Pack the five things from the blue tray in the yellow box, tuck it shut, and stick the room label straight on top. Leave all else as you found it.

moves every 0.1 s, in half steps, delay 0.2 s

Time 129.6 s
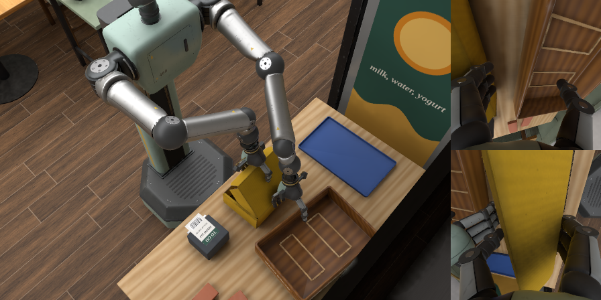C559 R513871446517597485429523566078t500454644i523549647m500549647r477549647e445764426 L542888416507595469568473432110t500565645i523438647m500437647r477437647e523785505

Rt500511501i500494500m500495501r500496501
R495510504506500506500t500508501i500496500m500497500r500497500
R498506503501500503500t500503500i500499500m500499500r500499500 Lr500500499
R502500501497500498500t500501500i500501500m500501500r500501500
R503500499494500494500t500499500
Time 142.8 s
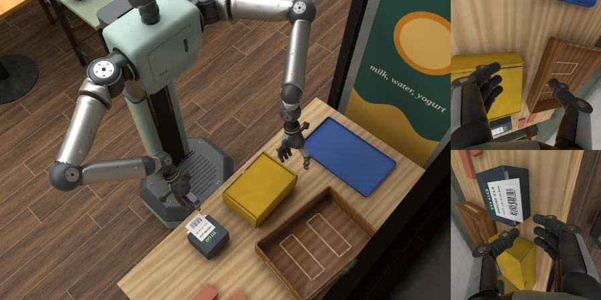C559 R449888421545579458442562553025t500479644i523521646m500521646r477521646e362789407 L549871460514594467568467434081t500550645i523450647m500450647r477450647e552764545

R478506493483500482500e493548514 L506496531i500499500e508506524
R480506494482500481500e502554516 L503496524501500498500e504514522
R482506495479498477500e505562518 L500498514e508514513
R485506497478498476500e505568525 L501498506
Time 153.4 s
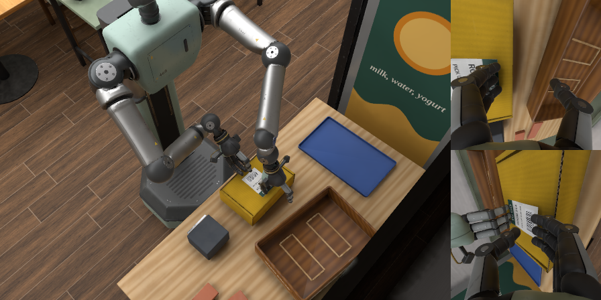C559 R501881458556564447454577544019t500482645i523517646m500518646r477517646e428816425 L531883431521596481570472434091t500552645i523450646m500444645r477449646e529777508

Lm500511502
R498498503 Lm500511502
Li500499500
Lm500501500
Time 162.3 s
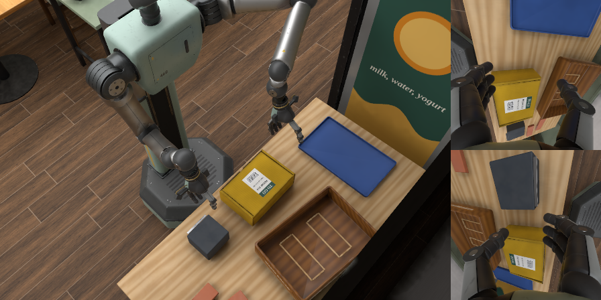C559 R463869418523595478432532566059t500461645i523538646m500537647r477538646e403861492 L543864486521595475568468434109t500565645i523438647m500437647r477437646e555761563

hold
hold
hold
hold
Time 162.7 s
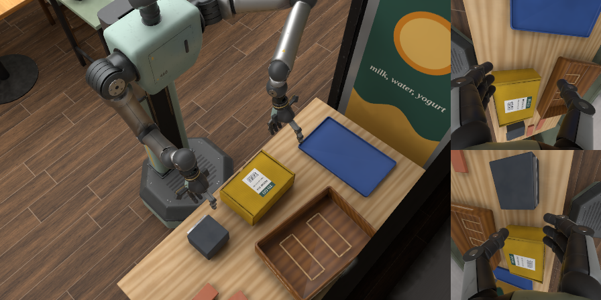C559 R462869418523595478432532566059t500461645i523538646m500537647r477538646e403861492 L543864486521595475568468434109t500565645i523438647m500437647r477437646e555761563

hold
hold
hold
hold
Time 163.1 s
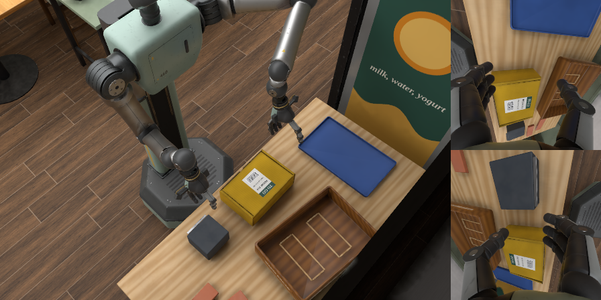C559 R462869418523595478432532566059t500461645i523538646m500537647r477538646e403861492 L543864486521595475568468434109t500565645i523438647m500437647r477437646e555761563

done
